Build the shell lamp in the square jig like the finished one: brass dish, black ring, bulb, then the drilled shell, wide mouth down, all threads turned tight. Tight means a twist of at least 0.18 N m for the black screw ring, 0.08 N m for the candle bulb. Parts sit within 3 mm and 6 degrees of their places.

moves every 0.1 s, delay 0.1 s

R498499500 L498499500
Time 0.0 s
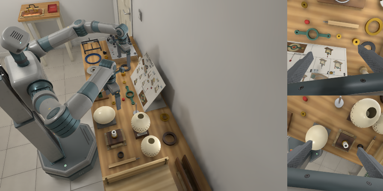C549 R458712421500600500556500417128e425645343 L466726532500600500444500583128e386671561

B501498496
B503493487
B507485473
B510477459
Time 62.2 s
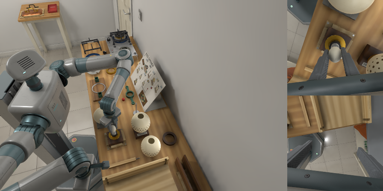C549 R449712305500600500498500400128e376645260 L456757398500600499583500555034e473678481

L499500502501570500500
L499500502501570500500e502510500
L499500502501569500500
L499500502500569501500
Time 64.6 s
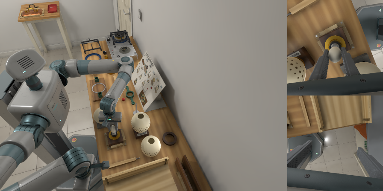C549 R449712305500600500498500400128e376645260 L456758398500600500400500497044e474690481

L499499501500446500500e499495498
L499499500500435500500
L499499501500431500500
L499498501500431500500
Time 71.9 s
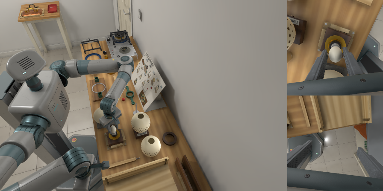C549 R449712305500600500498500400128e376646261 L456758398500600500453500412044e474688481

L499499501500432500500
L499499501500433500500
L499499501500433500500e499492498
L499499501500433500500
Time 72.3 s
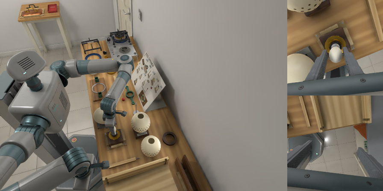C549 R449712305500600500498500400128e376645261 L456758398499600500521500402044e474687481

L499499501500433500500
L498499501500433500500
L499499501501436500500
L499499501500455500500
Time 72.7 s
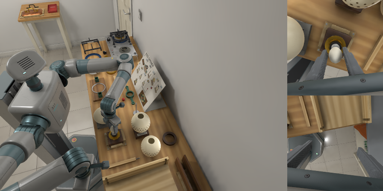C549 R449712305500600500498500400128e376645260 L456758398499600500585500447044e474684481

L499499501500476500500
hold
L499499501
hold
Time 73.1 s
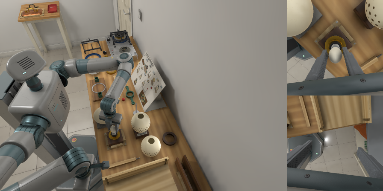C549 R449712305500600500498500400128e376645260 L456758398499600500597501475044e473684481

L499500501500501500487
L499500501500505500500
L499500501500513500500
L498500501500531500500e500501497
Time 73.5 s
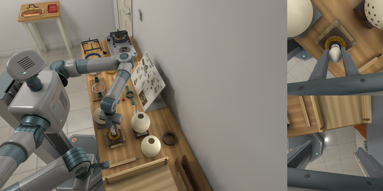C549 R449712305500600500498500400128e376645260 L456758398499600500595501470034e474684481

L498500501500549500500
L498500501500561500496
L498500501500566500500
L498500501500568500500
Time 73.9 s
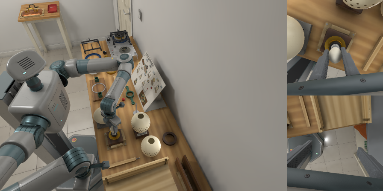C549 R449712305500600500498500400128e376645260 L456758398500600501559501419034e474685480

L498501502500568500500e501507499
L498501502500568500500
L498501502500568500500
L498501502500568500500
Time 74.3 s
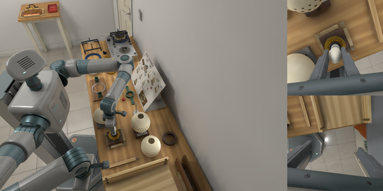C549 R449712305500600500498500400128e376645260 L456758397500600500483501402034e474687480

L498501502500568501500
L498501503500568501500e500505500
L498501503501568500500
L498502503500568500500
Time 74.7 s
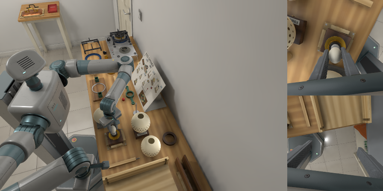C549 R449712305500600500498500400128e376645260 L456758397501600500412501452035e474689480

L498502503501564500500
L499501503500546500500
L499501502500526500505
hold
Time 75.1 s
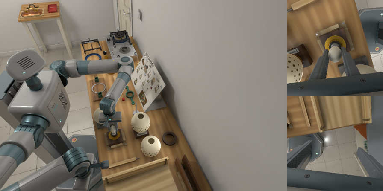C549 R449712305500600500498500400128e376645260 L456759398501600500400501499034e474691481

hold
hold
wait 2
L499500501500501500540
L499500501500500500540
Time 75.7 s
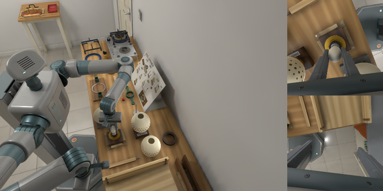C549 R449712305500600500498500400128e376645260 L456759398501600500400501501036e474691481

L499499501500500500540
L499499501500500500540
L499499501500500500540
L499499501500500500519
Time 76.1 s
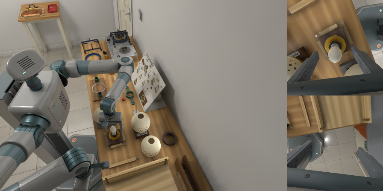C549 R449712305500600500498500400128e376645260 L456759398500600500400500501118e474691481

hold
hold
L499494501
L499485501
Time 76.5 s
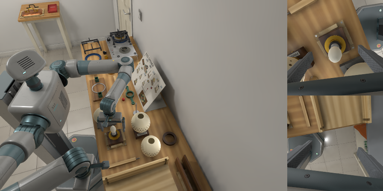C549 R449712305500600500498500400128e376645260 L456759398500600500400500501128e474691481

L499470501500497500500
L499456500500491500500
L508452494500485500500
L521457484500482500500e496469485
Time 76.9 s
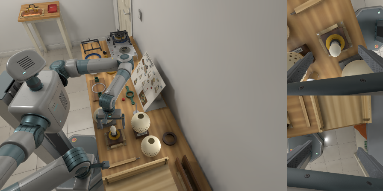C549 R449712305500600500498500400128e376645260 L458744397500600500401500490128e473683480

L537471474500481500500
L548484469500481500500
L554494470500481500500
L558500472500481499500
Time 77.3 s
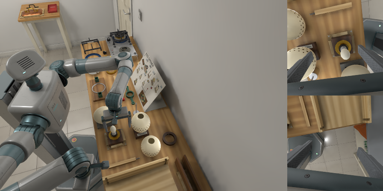C549 R449712305500600500498500400128e376645260 L471739387499600501405499470128e473678472

L559503476500481499500
L561505480500481498500e498503470
L562507485500481498500
L564510489500481498500
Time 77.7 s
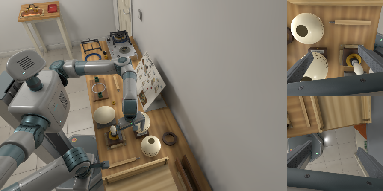C549 R449712305500600500498500400128e376645260 L492740380499600501414500449128e472679462

L561514492499481499500
L558519496499482499500
L547523500500481498500
L533524502500481498500
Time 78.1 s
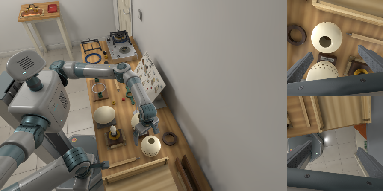C549 R449712305500600500498500400128e376645260 L512746377499600501427499431128e472684452

L517520502500485498500
L507511502500491498500e499504495
hold
L500500501500499499500
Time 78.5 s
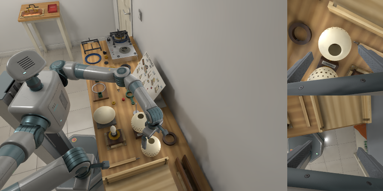C549 R449712305500600500498500400128e376645260 L517751378500600501437501422128e471686450

hold
hold
hold
L499511502
L499524502499500500500
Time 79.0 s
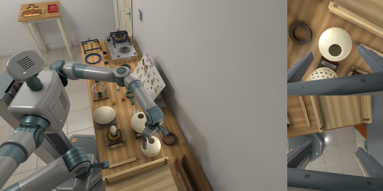C549 R449712305500600500498500400128e376645260 L517752377500600501438501422128e471686450

L500538502
L500543501
L499540501
L498534500
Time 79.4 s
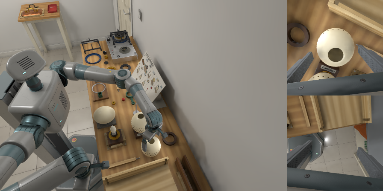C549 R449712305500600500498500400128e376645260 L518764378500600500438500422128e472695450

L498525501
L498518501
L499513501e499506495
L500509501
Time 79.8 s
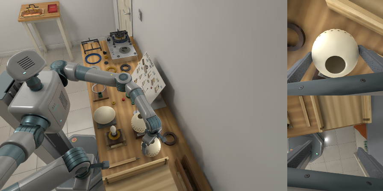C549 R449712305500600500498500400128e376645260 L517773378500600500438500422128e472700450

hold
hold
hold
hold
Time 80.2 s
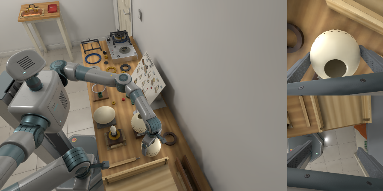C549 R449712305500600500498500400128e376645260 L518775378500600500438500422128e472700450

L498499502500500500493
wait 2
L499499501
L499494501
L498484501
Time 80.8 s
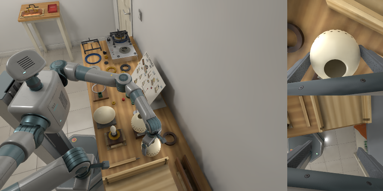C549 R449712305500600500498500400128e376645260 L517775378500600500438500422127e472700450

L495469499
L489454498
L481444495
L472442494e499467502
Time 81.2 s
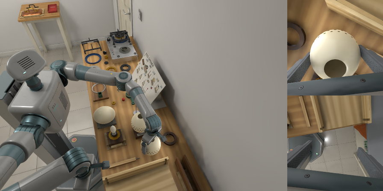C549 R449712305500600500498500400128e376645260 L516765377500600500438500422127e472693451

L463444493e498465504
L456448494
L451453496
L447456499
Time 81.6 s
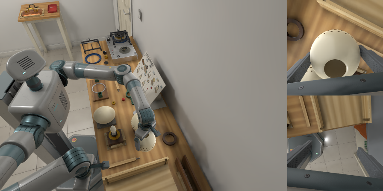C549 R449712305500600500498500400128e376645260 L503746374501600500438500422127e472681455

L445460504e498476511
L443463510e497474517
L443466517
L444469524
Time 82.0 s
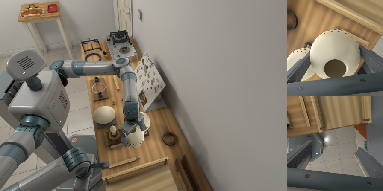C549 R449712305500600500498500400128e376645260 L485733375501600500438500422127e471672461

L446471531
L449472537
L453479541e497484534
L458489543e497489536
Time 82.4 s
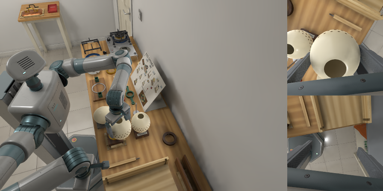C549 R449712305500600500498500400128e376645260 L467723385501600500438500422127e470666472

L466501538e499498532
L477513527e501507521
L488516515
hold
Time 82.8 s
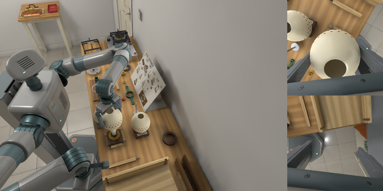C549 R449712305500600500498500400128e376645260 L456725397500600500437500422127e470666481

hold
hold
hold
hold
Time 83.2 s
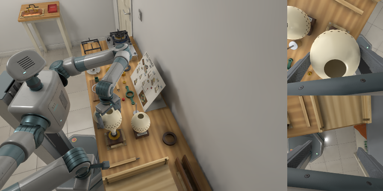C549 R449712305500600500498500400128e376645260 L456726398500600500438500422127e470667481

L499508502
L499520502
L499536501
L499546501
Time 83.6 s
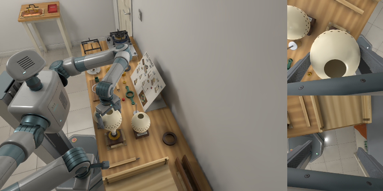C549 R449712305500600500498500400128e376645260 L456732398500600500438500422127e471671481

L499552501e507532498
L499550501
L499541501
L498531501
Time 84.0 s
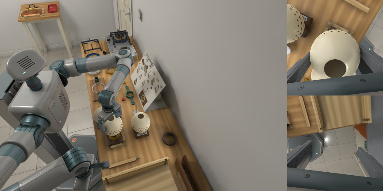C549 R449712305500600500498500400128e376645260 L456748398500600500438500422127e473681481

L498521501
L499514501
L499509501
L499506502
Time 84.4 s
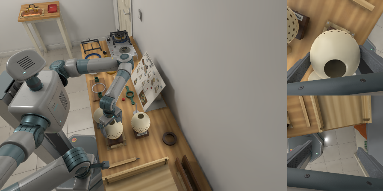C549 R449712305500600500498500400128e376645260 L456756398500600500437500422127e474686481

L499504501
L499501501
hold
hold
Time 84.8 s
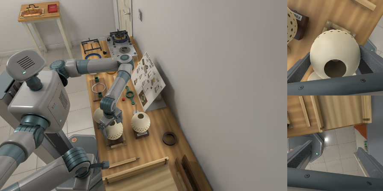C549 R449712305500600500498500400128e376645260 L456758398500600500438500422127e474687481

L499500501500500500510
hold
L499497501
L499492501
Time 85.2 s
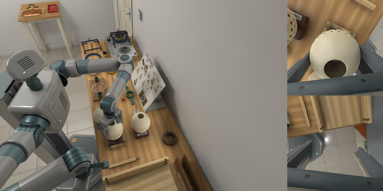C549 R449712305500600500498500400128e376645260 L456758398500600500438500422128e474687481

L499486501
L499480501
L499471501
L499461501
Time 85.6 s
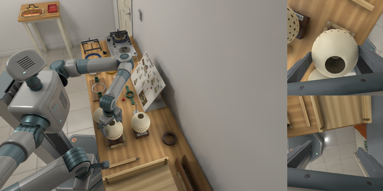C549 R449712305500600500498500400128e376645260 L456750398500600500438500422128e473683481

L499451502e494467500
L499443503
L499439505
L499438510
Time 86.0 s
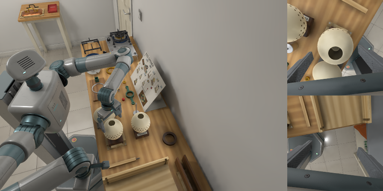C549 R449712305500600500498500400128e376645260 L456734398500600500437500422128e471671482

L499443515
L499451520
L499464521e491480517
L499477518
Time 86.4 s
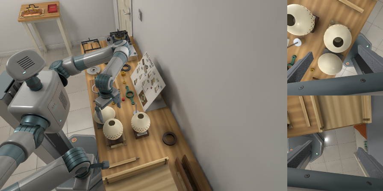C549 R449712305500600500498500400128e376645260 L456716404500600500438500422128e468662487

L499488513
L499494507
hold
hold
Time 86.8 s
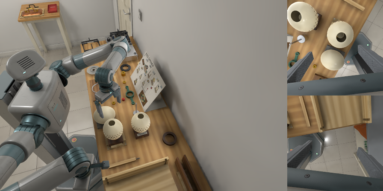C549 R449712305500600500498500400128e376645260 L456713407500600500437500422128e467660490

hold
hold
hold
hold
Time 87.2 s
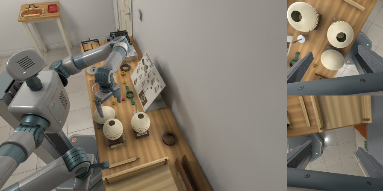C549 R449712305500600500498500400128e376645260 L456713407500600500438500422128e467660490

hold
hold
hold
hold
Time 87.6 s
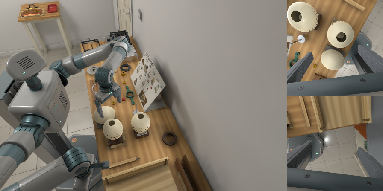C549 R449712305500600500498500400128e376645260 L456713407500600500438500422128e467660490

done
